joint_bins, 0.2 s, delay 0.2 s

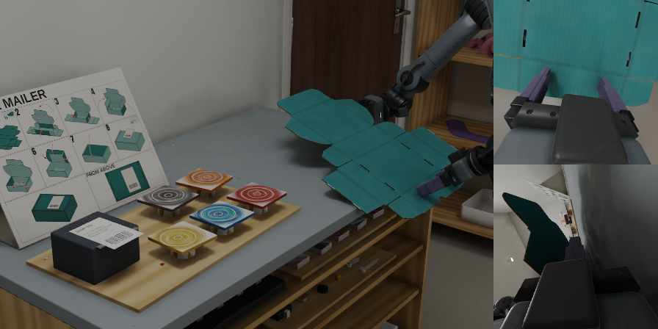R joints 35 14 -79 28 -14 63 114, 489 -45 890, 20 97 -14, -3 -14 -99, 0. L joints -23 12 -70 78 65 -9 23, 179 52 834, 79 1 -62, 1 -100 0, 93. Torso joints 717. Base. Camera -554 1672 1548, 59 -72 -36, -77 -63 1

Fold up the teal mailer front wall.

128 128 128 128 128 128 128 0 131 136 130 158 129 114 107 254 128 128 128 128
